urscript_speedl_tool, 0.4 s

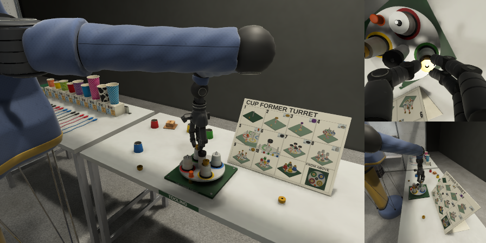R 67 588 1062, 0 100 0, -33 0 94, 15, tips 0 -19 175, 15 19 177, -15 18 178. Base. Camera 710, -1 40 91, 100 2 0

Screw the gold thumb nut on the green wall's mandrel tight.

speedl(in_tool([0.005, 0.000, 0.000, 0.01, -0.01, 0.99]), a=5)
rq_move(254)
set_thumb([0.000, 0.000, 0.000])
set_index([0.000, 0.000, 0.000])
set_middle([0.000, 0.000, 0.000])
set_base([0.000, 0.000, 0.000])
